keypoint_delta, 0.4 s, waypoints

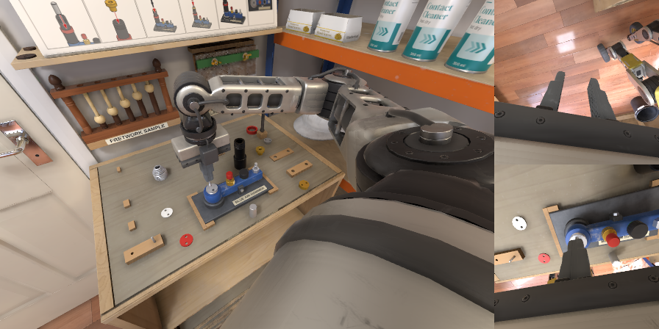R -97 354 329, -1 100 1, 84 0 54, 0. L -407 234 -137, 0 100 1, 100 0 6, 35. Base. Head -49 44. Camera 472, 0 69 72, 100 0 0

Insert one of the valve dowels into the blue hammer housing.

R492485493491501490516500506 L500499502499501499499501498 B500500500 E501500
